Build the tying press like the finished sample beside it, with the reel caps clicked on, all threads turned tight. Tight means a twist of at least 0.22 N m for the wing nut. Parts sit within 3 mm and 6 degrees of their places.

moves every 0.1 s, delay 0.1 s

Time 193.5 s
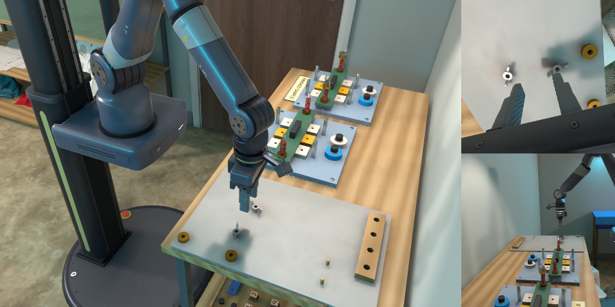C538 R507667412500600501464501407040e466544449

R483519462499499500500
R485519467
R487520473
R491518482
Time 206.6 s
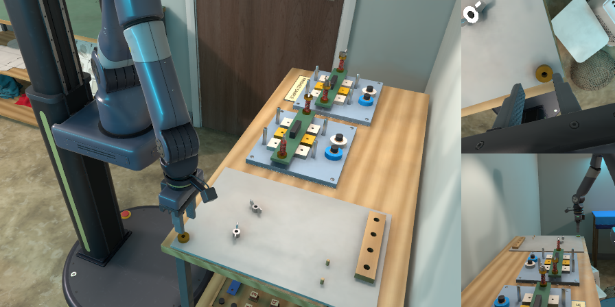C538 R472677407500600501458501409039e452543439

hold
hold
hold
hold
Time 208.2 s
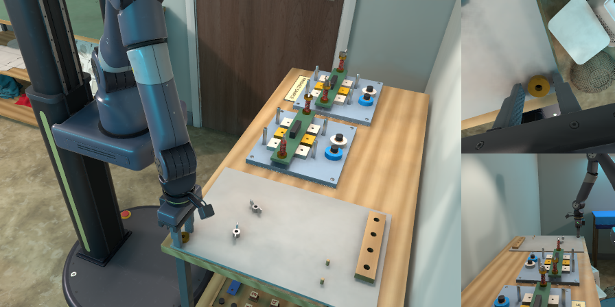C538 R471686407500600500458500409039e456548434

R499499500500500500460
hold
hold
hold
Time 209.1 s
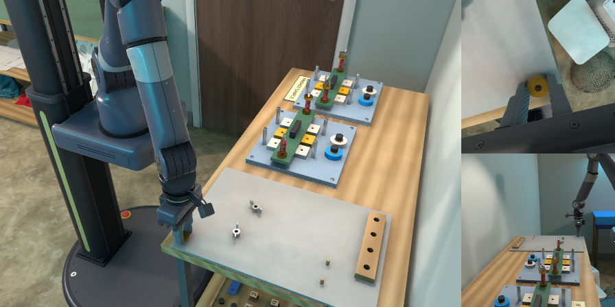C538 R471683407500600500458500409027e455546436

R519471521
R527472530
R531477534
R533481535
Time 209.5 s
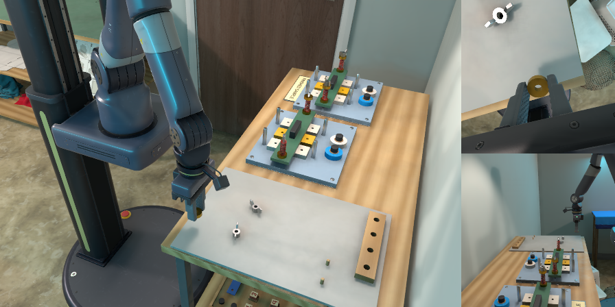C538 R482672419499600499458499409027e456538450

R533483535500499499500
R533484536
R534484537501499500500
R534485536501499500500
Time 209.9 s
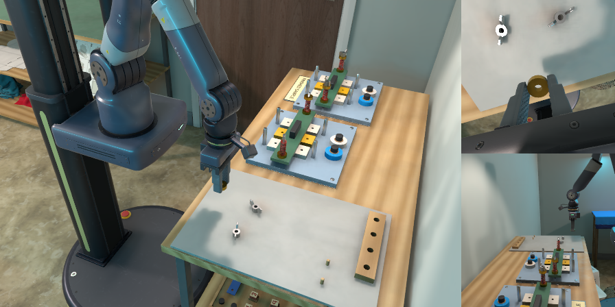C538 R496664435500600499459499409027e459534462

R534485536
R535485537
R534486536
R534486536501499499500
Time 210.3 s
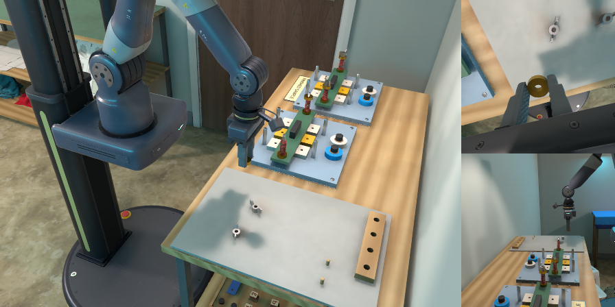C538 R510658451499600499460499409027e461533472

R535487536
R533489535501499500500
R533491535
R529495532
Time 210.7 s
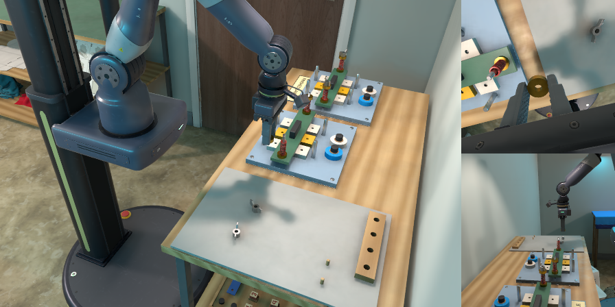C538 R525654467499600499461499408027e466535479

R526499528
R518505519500499499500
R510508511
R504506504
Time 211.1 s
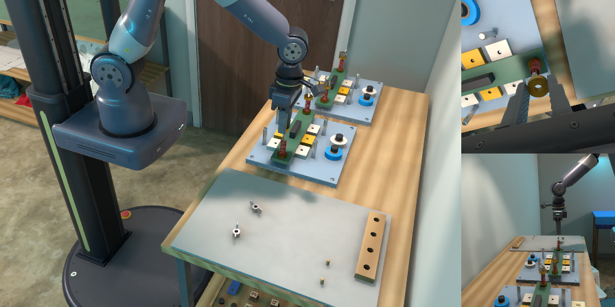C538 R533655476500600499462499408027e472538482

hold
hold
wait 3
R498500499
hold
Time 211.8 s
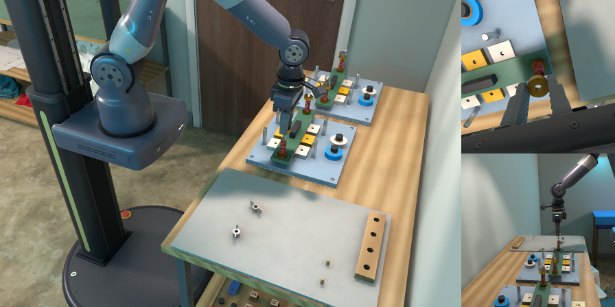C538 R533656476500600499462499408027e472538482

R498499499
hold
hold
hold
R499501500
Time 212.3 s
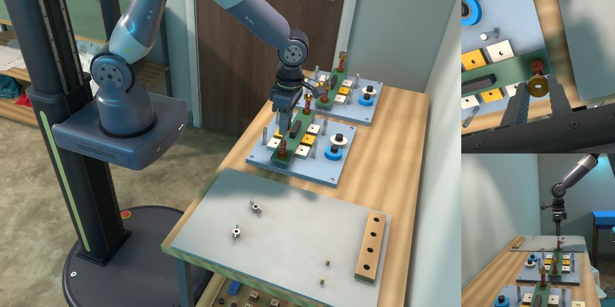C538 R533656476500600499462499408027e472538482

R499504500500500501500
R499505500
R499505500
R499505500
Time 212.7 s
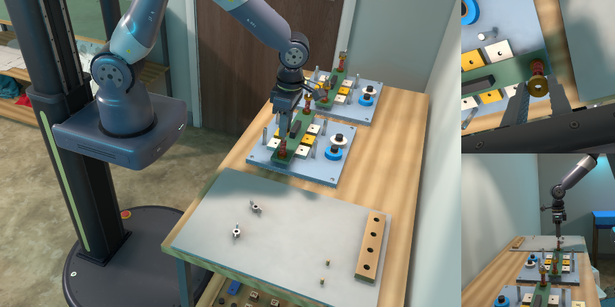C538 R533658476499600499462499408027e474539482

R499505500
R499505499
R499505499
R499505500
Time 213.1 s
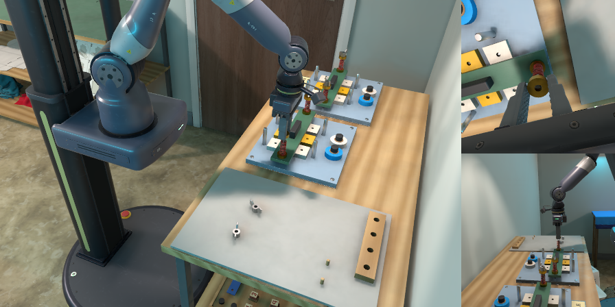C538 R533661476499600499462499408027e475540482

R499505500
R499505500
R500505499
R500505499
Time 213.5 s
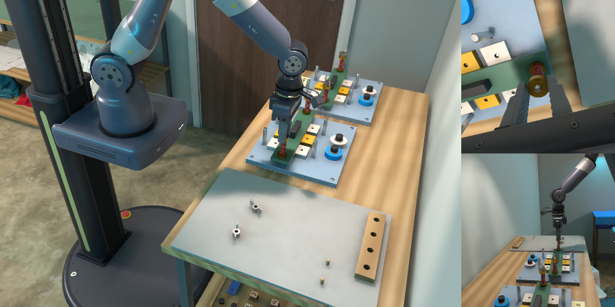C538 R533663476499600499462499408027e477541482

R500506499
R500500499
hold
hold
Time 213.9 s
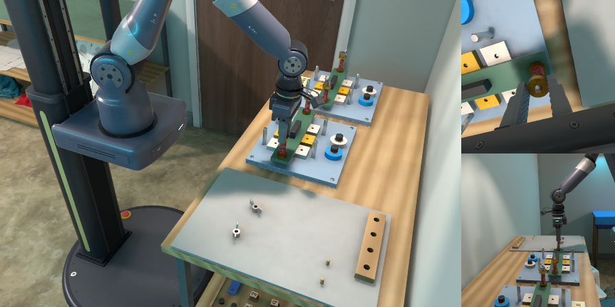C538 R533663476499600499462499408027e477541482

R499499500
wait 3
R498500500
R497501500
R498501500
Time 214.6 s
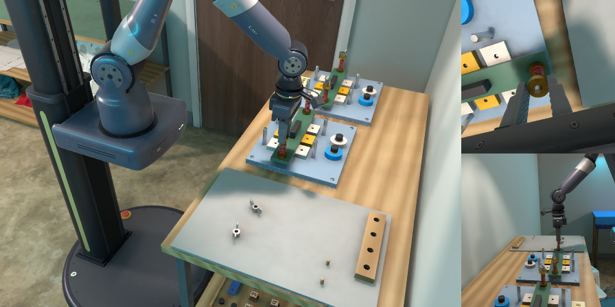C538 R533663476500600499462499408027e477541482

R498501500
R498501500
R499501499
R499501499
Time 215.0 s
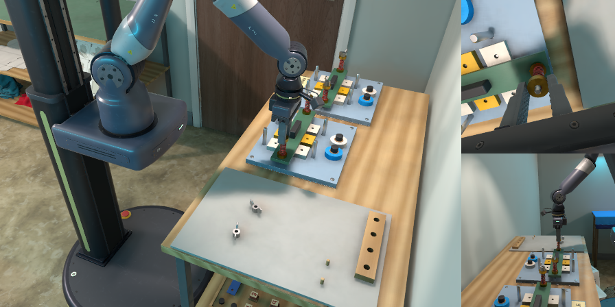C538 R533664476499600499462499408027e477541482

hold
hold
R499499500500500500510
R499499500500500500509
hold
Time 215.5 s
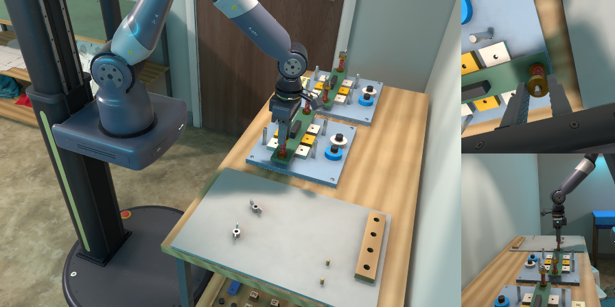C538 R533664476499600499462499408034e477541482

hold
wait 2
R499495499
R499489499
R499480500
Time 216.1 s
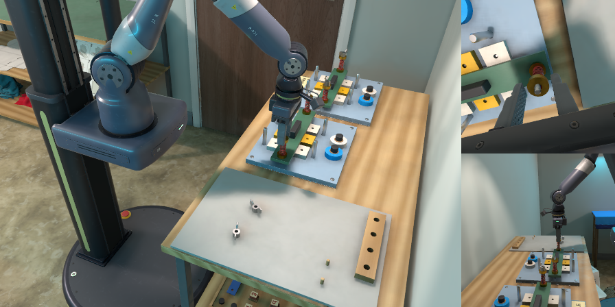C538 R533663476499600499462499408036e476540482

R498474498500501500500
R492478484500505499500
R485486469500510499500
R480500459501513500500
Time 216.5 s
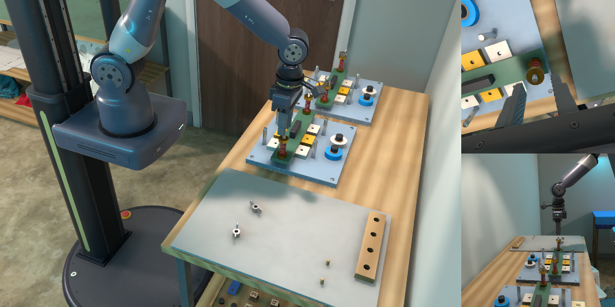C538 R531654471500600499457499410036e469536480

R479512455501515500494
R478519453500516500500
R479520455500515500500
R479522455500515500500
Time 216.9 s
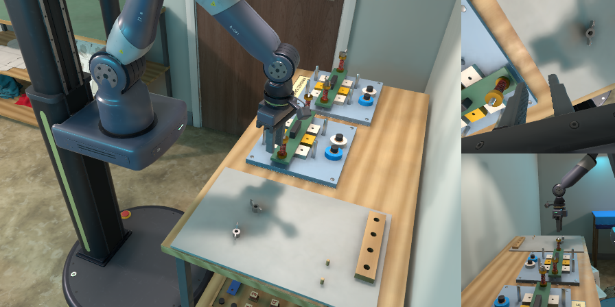C538 R522659452500600500438500422030e469538470

R480523457499514500500
R482525462499512500500
R486526470500510500500
R492523482500506500500
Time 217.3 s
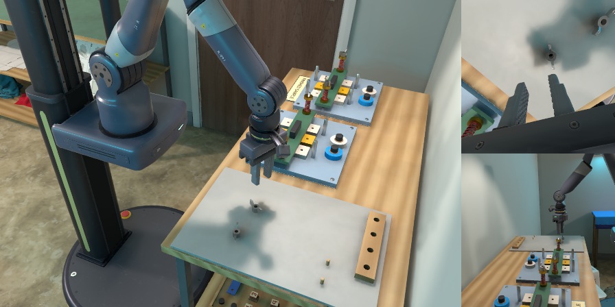C538 R515669435500600501424500435030e472543458

R495518491499503500500
R498509496
R499503499
hold
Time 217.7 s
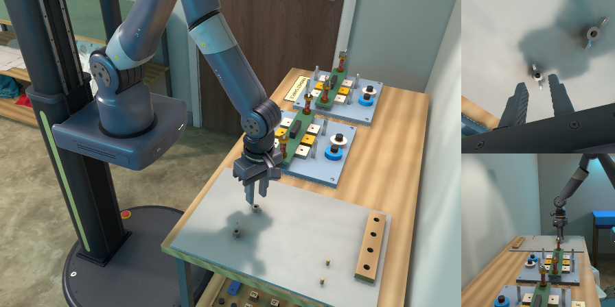C538 R513676431500600500421500439030e474546455

hold
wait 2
R500499501
hold
hold
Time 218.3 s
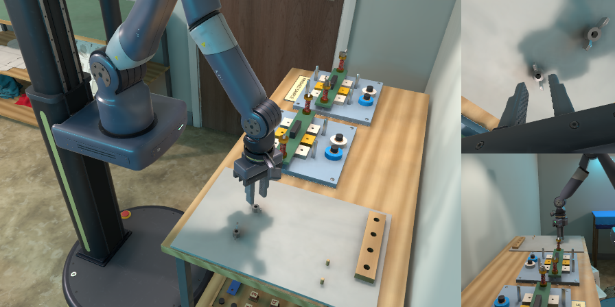C538 R514676431500600500421500439030e475546456

hold
R499505500500499500500
R499512501
R499517501500499500500
R499519500
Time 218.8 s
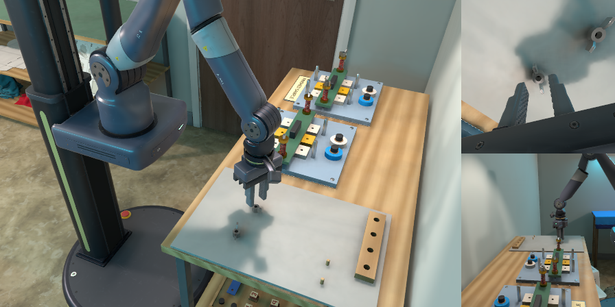C538 R514680431500600500422500438030e477548454

R499517500
R500512500
hold
hold
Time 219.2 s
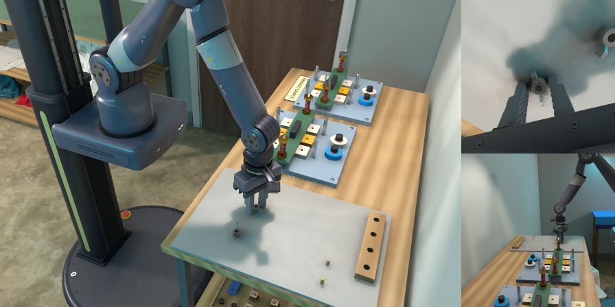C538 R514686431500600500422500437030e480552452

R499499500500500499470
hold
hold
hold
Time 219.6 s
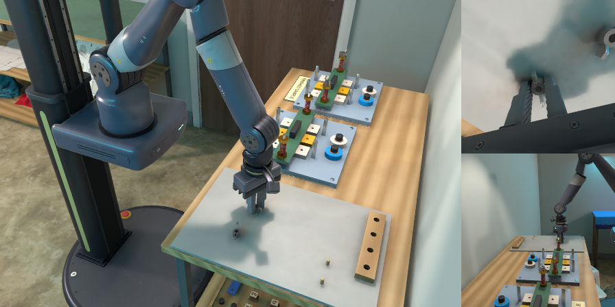C538 R514686431501600500422501437017e480552452

hold
hold
R499492500
R500482501
R501468504
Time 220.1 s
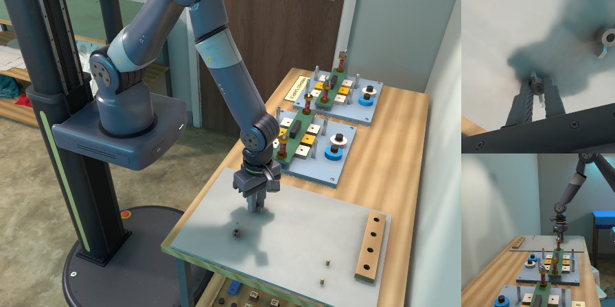C538 R514682431501600500422501437017e478550453

R503457509500502500500
R507455518500504501500
R511459528500506501500
R515467536500508500500
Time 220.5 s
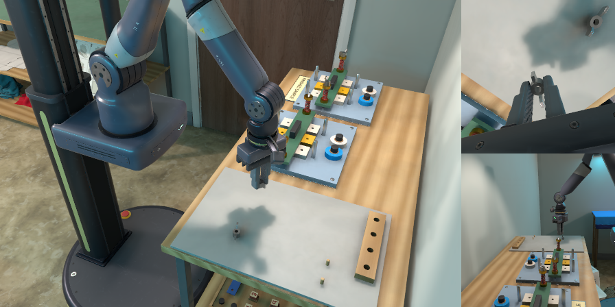C538 R517665439500600499419500442017e470540464

R518473542501510500500
R520480546501511500500
R520485547501511499500
R520491547501511499500
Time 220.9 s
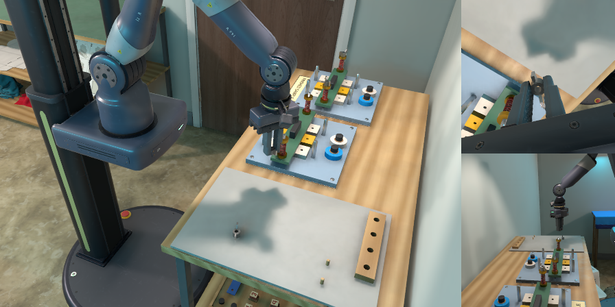C538 R525655458500600500411500455017e467536475

R521494548500511500500
R521497548500511500500
R522498549501512500500
R521498548501512500500
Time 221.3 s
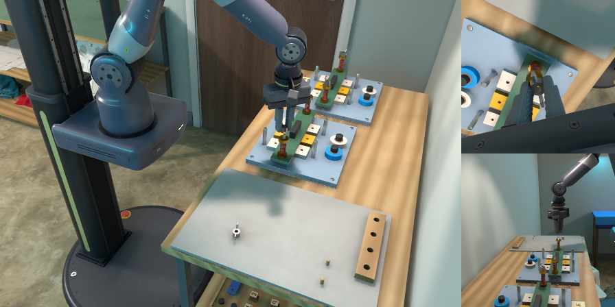C538 R534654479500600499404500471017e471537484

R521499549501512500500
R521499548500511499500
R520499547500511499500
R521499549501511500500
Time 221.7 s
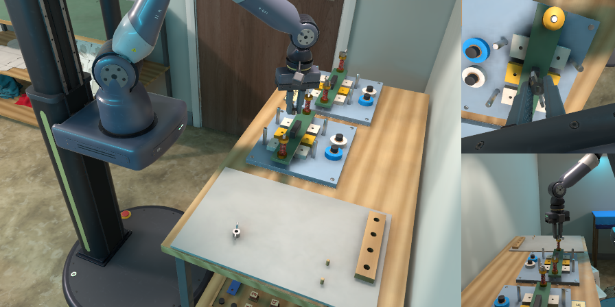C538 R542653500500600499401500488017e477541493

R521499548501511500500
R520500546500511499500
R519500545500511499500
R518501541501510500500
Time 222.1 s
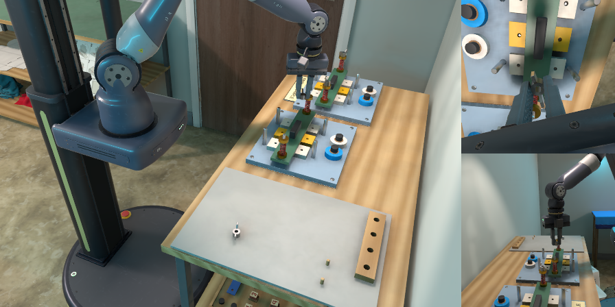C538 R551654521500600499400500504017e483547503

R515502535501509500500
R510504526501506500500
R507505518500504499500
R503503508
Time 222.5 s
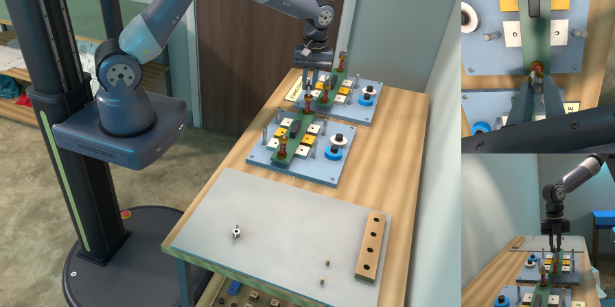C538 R556656533500600499401500514017e487553509

R500500502
hold
hold
hold
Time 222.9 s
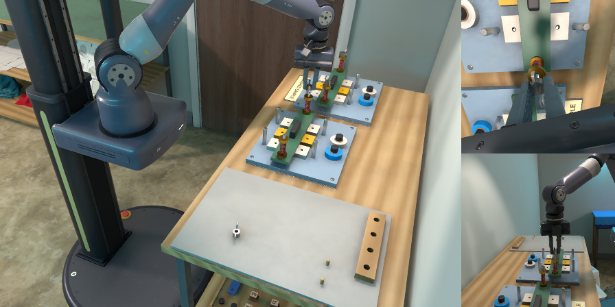C538 R557656534500600499401501515017e487553510

hold
R499499499
R499499498
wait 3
R499500500
R500502499501501500500
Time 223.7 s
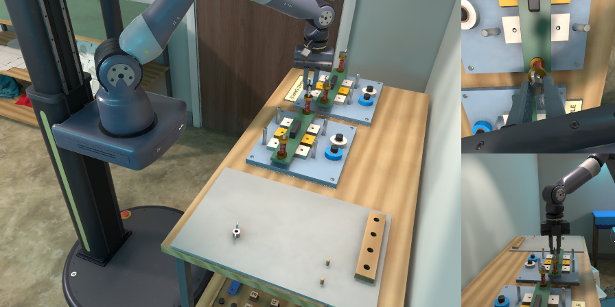C538 R557656534500600499401501515017e487553510

R500504499
R500504499
R499505500
R499505500
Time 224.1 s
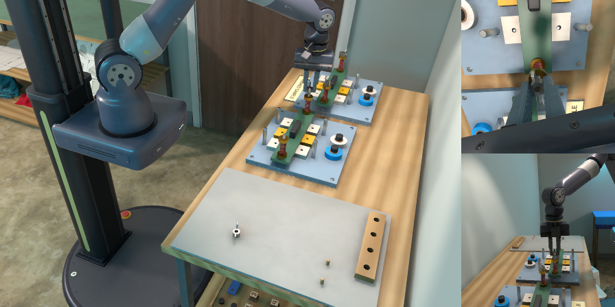C538 R557658534500600500401500516017e488554510

R499505499
R499505499
R499505499
R499505499
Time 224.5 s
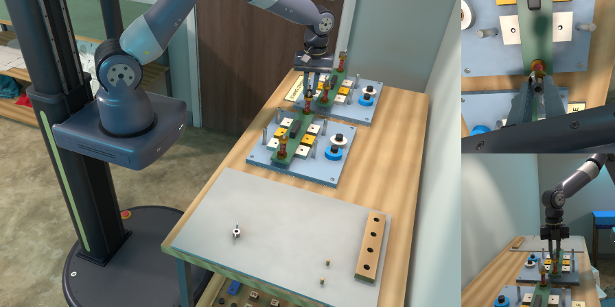C538 R557660534500600500401500516017e489555510

R499505499
R499499499
hold
hold
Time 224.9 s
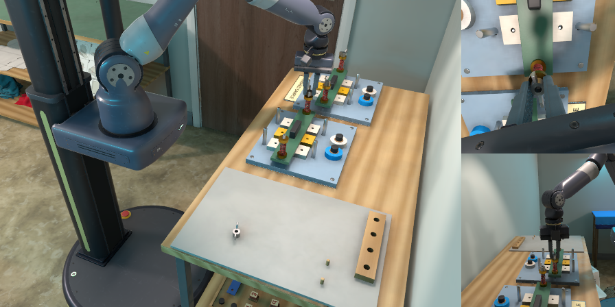C538 R557660534500600500401500516017e489556510

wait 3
R499499499500520500500
R499499499500540500500
R499499499500548500500
R499499499500546500537
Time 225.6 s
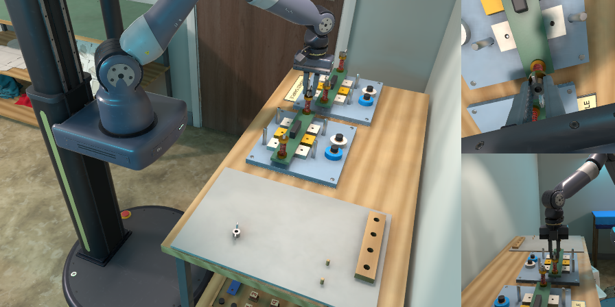C538 R557660534500600500414500551017e489556510

R499499499500529500500
R499499500500511500500
hold
hold
